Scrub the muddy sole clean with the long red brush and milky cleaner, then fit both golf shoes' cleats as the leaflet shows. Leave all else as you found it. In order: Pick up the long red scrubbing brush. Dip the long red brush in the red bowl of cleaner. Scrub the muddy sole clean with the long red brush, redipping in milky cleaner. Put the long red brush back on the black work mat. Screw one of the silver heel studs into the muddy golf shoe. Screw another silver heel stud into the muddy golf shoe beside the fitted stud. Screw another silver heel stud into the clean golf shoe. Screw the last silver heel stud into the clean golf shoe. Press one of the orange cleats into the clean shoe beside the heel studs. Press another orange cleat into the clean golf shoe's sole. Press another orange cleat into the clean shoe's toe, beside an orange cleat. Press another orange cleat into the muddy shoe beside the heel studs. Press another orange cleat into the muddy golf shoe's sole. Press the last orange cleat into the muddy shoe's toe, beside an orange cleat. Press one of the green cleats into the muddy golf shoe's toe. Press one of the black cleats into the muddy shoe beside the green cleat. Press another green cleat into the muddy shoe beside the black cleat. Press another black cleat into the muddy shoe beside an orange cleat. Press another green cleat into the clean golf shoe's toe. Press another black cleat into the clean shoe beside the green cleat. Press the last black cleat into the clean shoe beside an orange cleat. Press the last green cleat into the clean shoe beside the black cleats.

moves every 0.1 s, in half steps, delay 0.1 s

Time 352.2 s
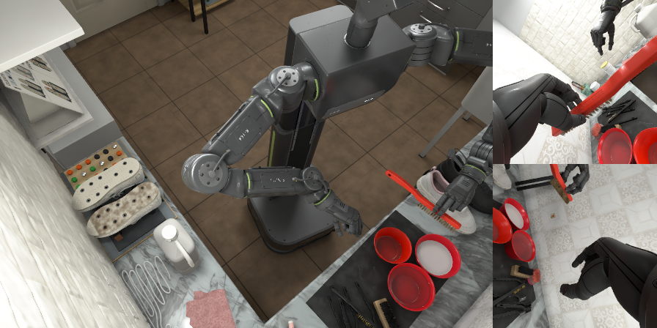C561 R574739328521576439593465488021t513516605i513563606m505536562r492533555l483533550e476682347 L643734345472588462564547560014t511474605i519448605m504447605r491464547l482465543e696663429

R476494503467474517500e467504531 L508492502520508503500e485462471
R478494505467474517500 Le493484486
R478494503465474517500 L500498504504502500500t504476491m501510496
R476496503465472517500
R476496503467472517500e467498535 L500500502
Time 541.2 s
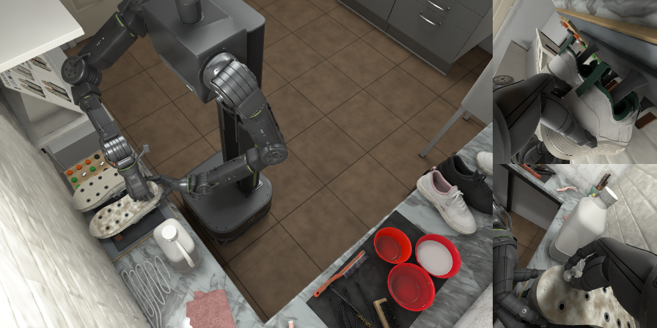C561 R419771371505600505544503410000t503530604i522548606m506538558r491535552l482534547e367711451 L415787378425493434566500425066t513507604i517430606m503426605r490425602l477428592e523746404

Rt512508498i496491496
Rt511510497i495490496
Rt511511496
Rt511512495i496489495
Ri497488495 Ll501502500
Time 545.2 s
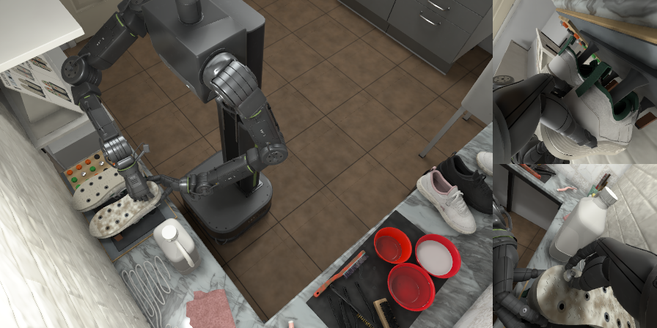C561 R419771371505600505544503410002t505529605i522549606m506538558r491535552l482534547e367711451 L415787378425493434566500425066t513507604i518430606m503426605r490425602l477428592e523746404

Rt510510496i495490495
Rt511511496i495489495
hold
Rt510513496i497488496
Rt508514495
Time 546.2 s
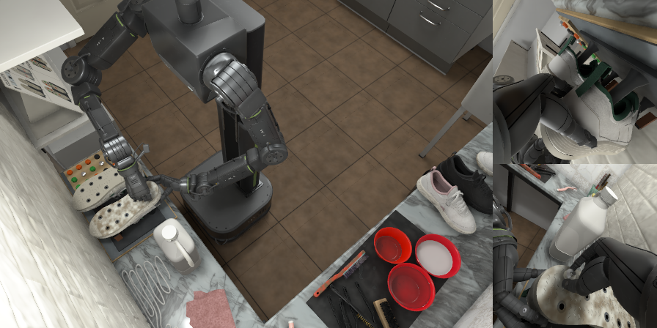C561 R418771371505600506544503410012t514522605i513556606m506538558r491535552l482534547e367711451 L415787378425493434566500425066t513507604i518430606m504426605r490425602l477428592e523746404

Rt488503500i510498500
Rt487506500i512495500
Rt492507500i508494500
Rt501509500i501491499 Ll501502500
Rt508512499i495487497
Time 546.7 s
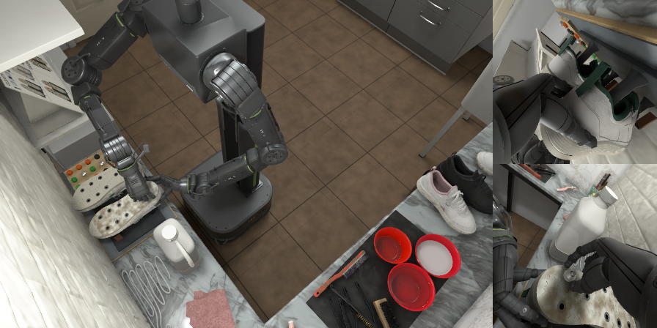C561 R418771371505600506544503410003t501528604i525550605m506538558r491535552l482534547e367711451 L415787378425493434566500425066t513507604i518430606m504426605r490425602l477428592e523746404

Rt510513498i493486496
Rt511508499i495491497
Rt511508498i495491496
Ri495491496
Rt510509497i494491496
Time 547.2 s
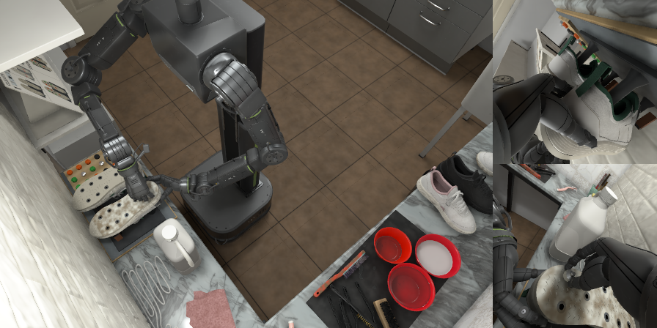C561 R418771371505600506544503410001t505529605i522548606m506538558r491535552l482534547e367711451 L415787378425493434566500425066t513507604i518430606m504426605r490425602l477428592e523746404

Rt510510496
Rt511512496
Rt510513495i497488495
hold
hold
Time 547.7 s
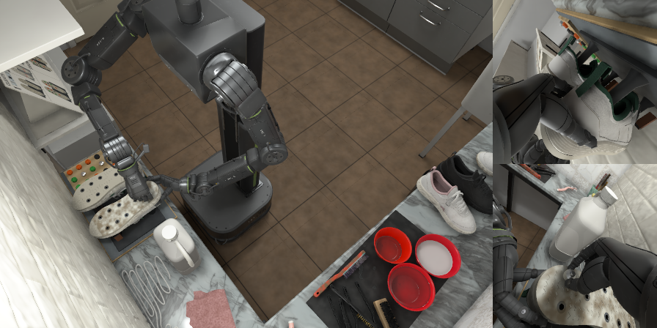C561 R418771371505600505544503410006t511526605i515552606m506538558r491535552l482534547e367711451 L415787378425493434566500425066t513507604i518430606m504426605r490425602l477428592e523746404

Rt503499500i498502500
Rt502496500i498505500
Rt501496500 Lt499467502l500503501
Rt496497500i503503500
Rt490500500i509499500
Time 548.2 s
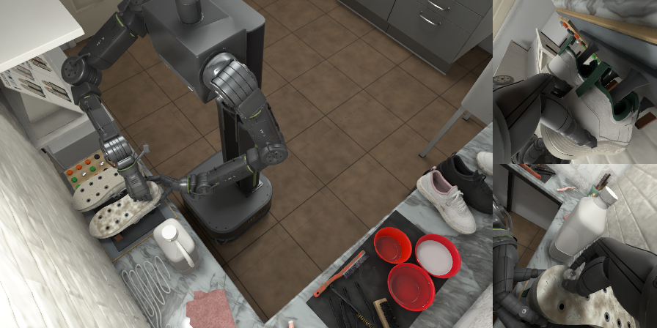C561 R418771371505600506544503410012t513522605i513556606m506538558r491535552l482534547e367711451 L415787378425493434566500425066t513507604i518430606m504426605r490425602l477428592e523746404

Rt487504500i512496500
Rt490507500i510493500
Rt497509499i503492499
Rt505512499i496489498
Rt510513498i493487496
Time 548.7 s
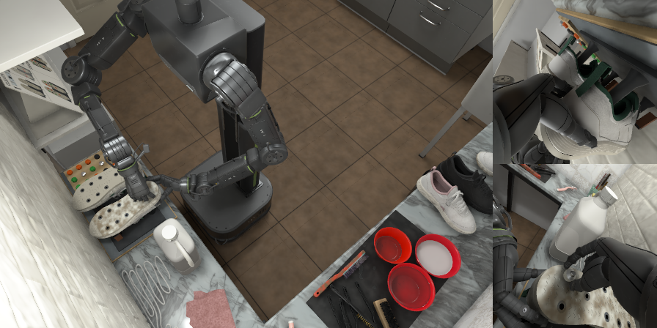C561 R418771371505600506544503410001t502530604i524548605m506538558r491535552l482534547e367711451 L415787378425493434566500425066t513507604i518430606m504426605r490425602l477428592e523746404

Rt511508499i494490497
hold
Rt511508498i496491496
Rt511509497i496490495
Rt511510496i496490495
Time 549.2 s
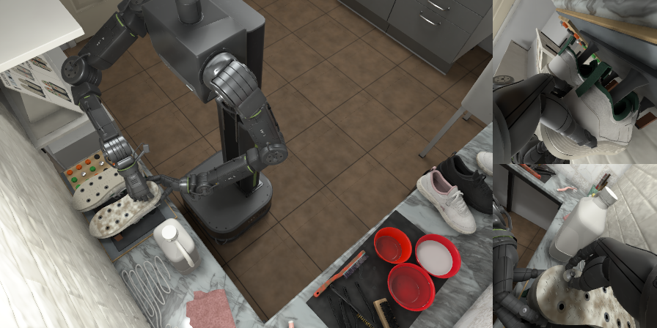C561 R418771371505600505544503410003t505528605i521549606m506538558r491535552l482534547e367711451 L415787378425493434566500425066t513507604i518430606m504426605r490425602l477428592e523746404

Rt511511496i495489495
Rt510512496
hold
Rt508514495i499487496
Rt504500499i498501500
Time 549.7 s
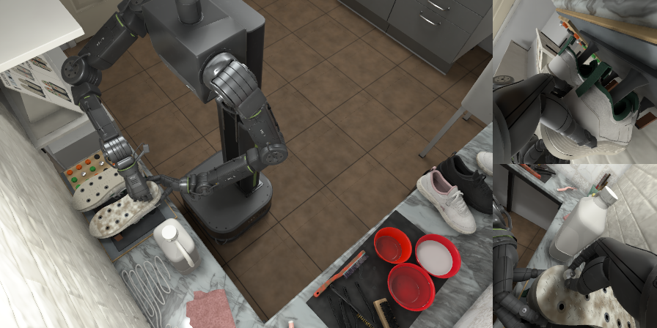C561 R418771371505600506544503410006t511526605i515552606m506538558r491535552l482534547e367711451 L415787378425493434566500425066t513507604i518430606m504426605r490425602l477428592e523746404

Rt503497500i497504500
Rt502495500i498504500
Rt498497500i501503500
Rt492499500i507501500
Rt488503500i512497500
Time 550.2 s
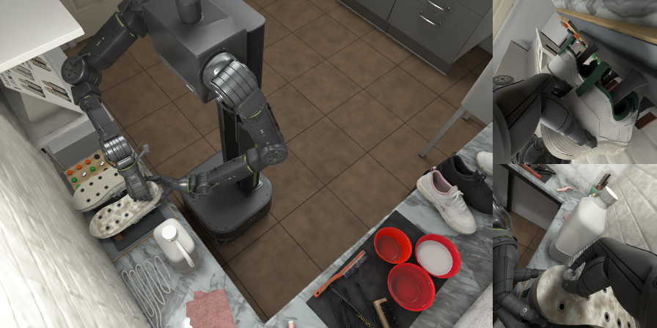C561 R418771371505600506544503410013t511522605i515556606m506538558r491535552l482534547e367711451 L415787378425493434566500425066t513507604i518430606m504426605r490425602l477428592e523746404

Rt488506500i512494500
Rt494507499i506493499
Rt502510499i499490498
Rt509513498i494487496
Rt510513498i494487496
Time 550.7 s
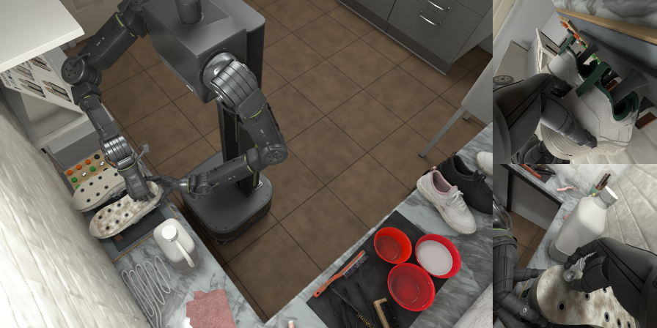C561 R418771371505600506544503410000t502530604i524547605m506538558r491535552l482534547e367711451 L415787378425493434566500425066t513507604i518430606m504426605r490425602l477428592e523746404

Rt511508499i495491497
Ri495491497
Rt511508498i494491496
Rt510509497
Rt511510496i495490495
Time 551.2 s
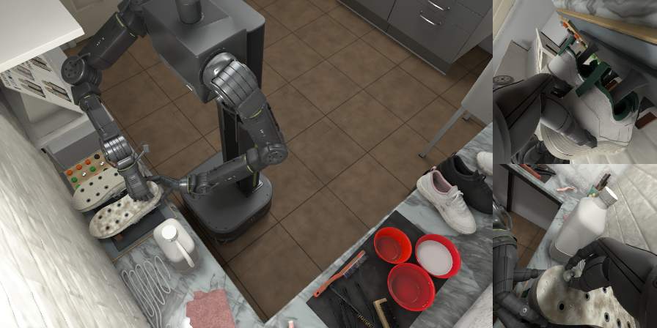C561 R419771371505600505544503410003t506528605i520549606m506538558r491535552l482534547e367711451 L415787378425493434566500425066t513507604i518430606m504426605r490425602l477428592e523746404

Ri496489495
R500500502t510513495i496488495
hold
hold
Rt503498500i498503500
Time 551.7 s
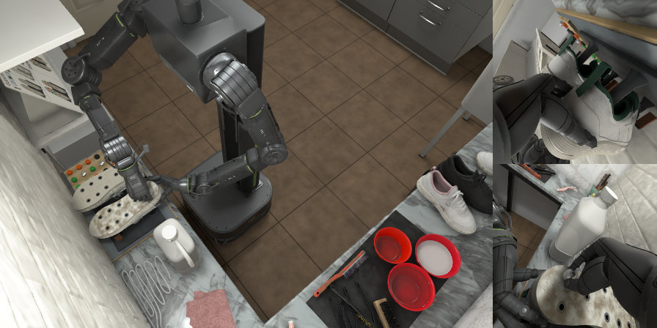C561 R418771371505600505544503410006t512526605i514552606m506538558r491535552l482534547e367711451 L415787378425493434566500425066t513507604i518430606m504426605r490425602l477428592e523746404

Rt502496500i498505500
Rt500496500i499505500
Rt495498500i505502500
Rt489501500i510499500
Rt487505500i512495500
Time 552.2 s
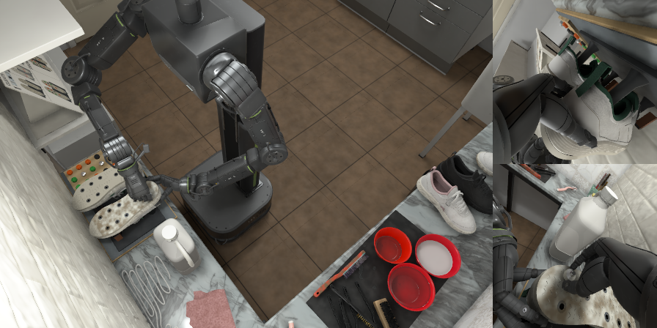C561 R418772371505600506544503410012t509522605i517556606m506538558r491535552l482534547e367711451 L415787378425493434566500425066t513507604i518430606m504426605r490425602l477428592e523746404

Rt491507500i509494500
Rt499509499i502491499
Rt507512498i496488497
Rt510513498i493486496
Rt511508499i494491497
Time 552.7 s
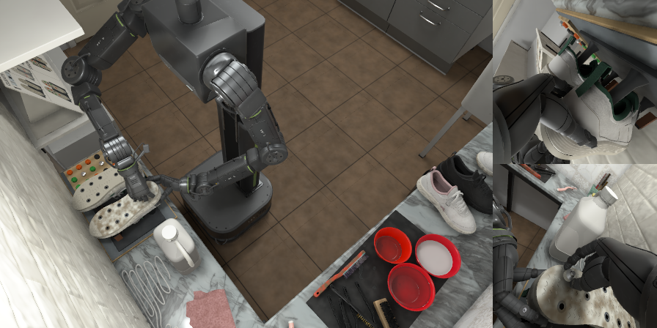C561 R418772371505600506544503410000t503531604i524547605m506538558r491535552l482534547e367711451 L415787378425493434566500425066t513507604i518430606m504426605r490425602l477428592e523746404

hold
Rt511508498i495491496
Rt511509497
Rt511510496i495490495
Rt511511496i495489495
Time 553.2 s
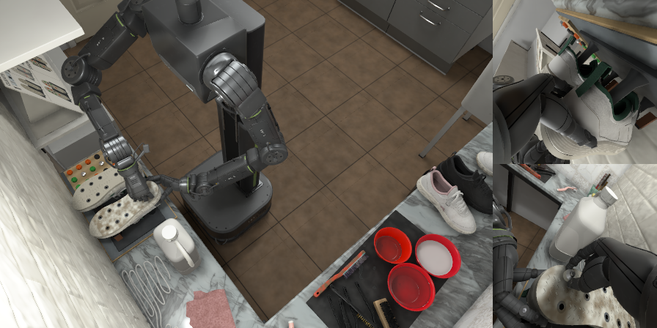C561 R418771371505600505544503410004t507528605i520550606m506538558r491535552l482534547e367711451 L415787378425493434566500425066t513507604i518430606m504426605r490425602l477428592e523746404

hold
Rt509514496i498487496
Rt507514495
Rt503499500i498501500
Rt502496500i498504500
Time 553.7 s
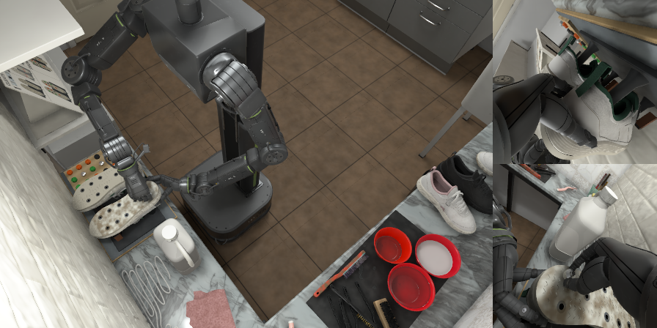C561 R418771371505600505544503410007t513526605i514553606m506538558r491535552l482534547e367711451 L415787378425493434566500425066t513507604i518430606m504426605r490425602l477428592e523746404

Ri498504499
Rt497497499i502503499
Rt491500500i508500500
Rt487504499i512497500
Rt488506500i511494500
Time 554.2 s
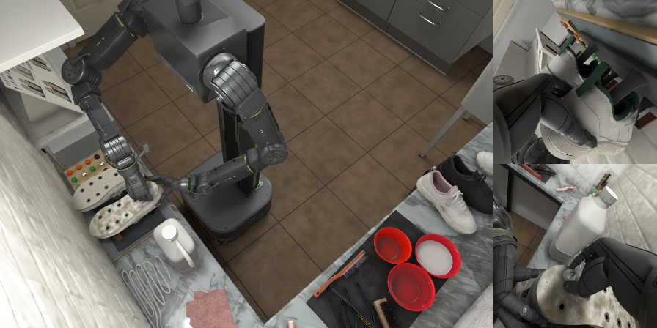C561 R418772371505600506544503410011t506523605i520556606m506538558r491535552l482534547e367711451 L415787378425493434566500425066t513507604i518430606m504426605r490425602l477428592e523746404

Rt496508499i505493499
Rt504510499i498490498
Rt510513498i494487496
Rt511508499i494490497
hold
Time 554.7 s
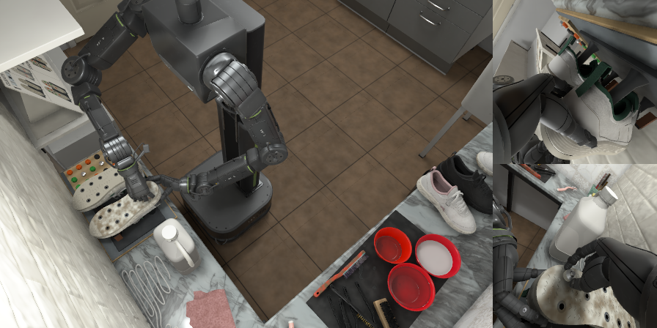C561 R418771371505600506544503410000t503530604i523548605m506538558r491535552l482534547e367711451 L415787378425493434566500425066t513507604i518430606m504426605r490425602l477428592e523746404

Rt511508499i495491497
Rt510509498i495490496
Rt511510497i495490496
Rt511511496i495489495
hold
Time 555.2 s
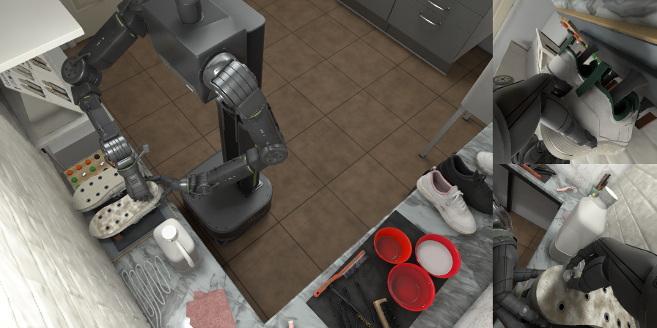C561 R418771371505600505544503410004t507527605i518551606m506538558r491535552l482534547e367711451 L415787378425493434566500425066t513507604i518430606m504426605r490425602l477428592e523746404

Rt510513495i497488495 Lt500467502m500514498l501502500
hold
Rt504500500i497500500
Rt502497500i498503500
Rt502496500i499505500
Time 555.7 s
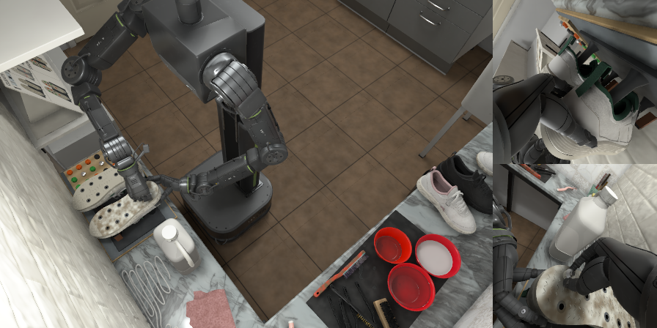C561 R418771371505600505544503410008t513525605i513554606m506538558r491535552l482534547e367711451 L415787378425493434566500425066t513507604i518430606m503426605r490425602l478428592e523746404

Rt500497500i501503500
Rt494499500i506501500
Rt488502500i510497500
Rt487505500i512495500
Rt492507499i508494499
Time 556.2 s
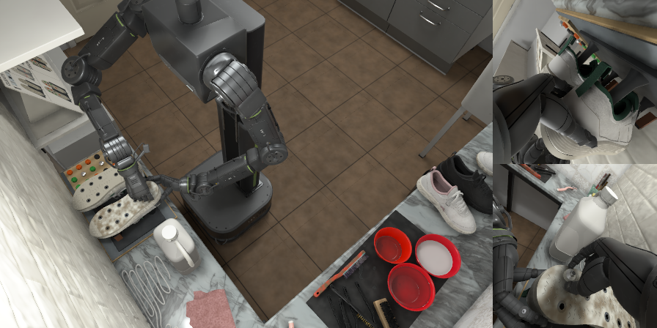C561 R418772371505600506544503410010t504524605i522554606m506538558r491535552l482534547e367711451 L415787378425493434566500425066t513507604i518430606m503426605r490425602l477428592e523746404

Rt501510499i501491498
Rt508512498i495488497 Ll499503501
Rt510513498i493487496
Rt510508499i494491497
Rt511508499 Ll501502500
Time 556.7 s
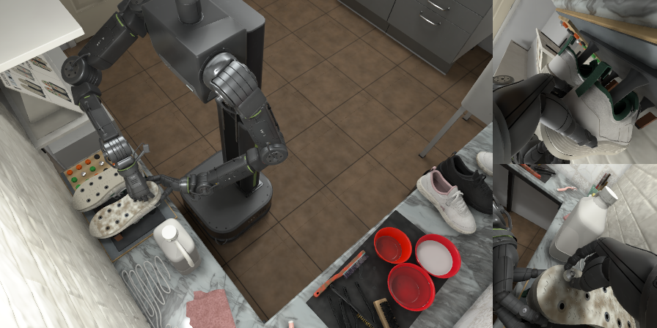C561 R418771371505600506544503410000t503530604i523548605m506538558r491535552l482534547e367711451 L415787378425493434566500425066t513507604i518430606m503426605r490425602l476428592e523746404

R500500502t511508498
Rt511509497i495490496
Rt511511496
Ri495489496
Rt510513495
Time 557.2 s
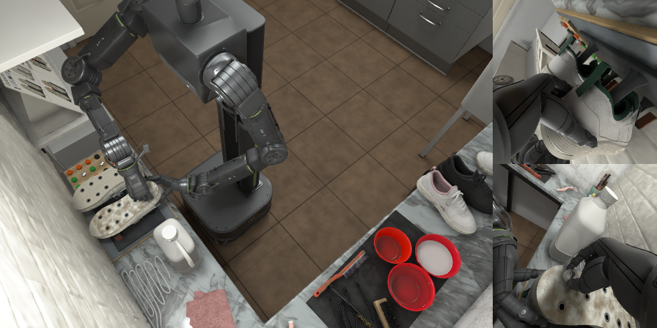C561 R418771371505600505544503410005t509527605i517551606m506538558r491535552l482534547e367711451 L415787378425493434566500425066t513507604i518430606m503426605r490425602l477428592e523746404

Ri498487495
hold
Rt502499500i498502500
Rt502496500i499505500
Rt500495500
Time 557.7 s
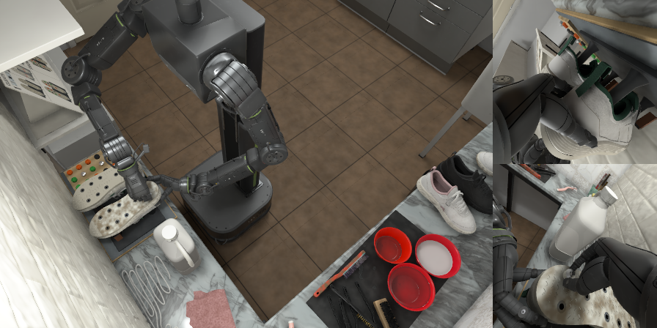C561 R418772371505600505544503410009t513525605i513554606m506538558r491535552l482534547e367711451 L415787378425493434566500425066t513507604i518430606m503426605r490425602l477428592e523746404

Rt496497500i503502500
Rt490500500i509499500
Rt487505500i512496500
Rt490507500i510494500
Rt497509500i503492499
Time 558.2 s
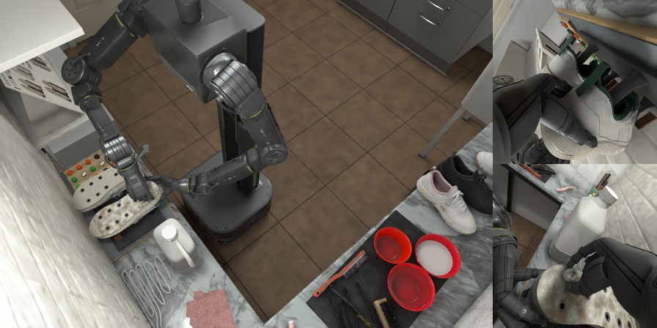C561 R418772371505600506544503410008t502525605i524553606m506538558r491535552l482534547e367711451 L415787378425493434566500425066t513507604i518430606m503426605r490425602l477428592e523746404

Rt505511499i496489497
Rt510513498i493486496
Rt511508499i494490497
hold
Rt511508498
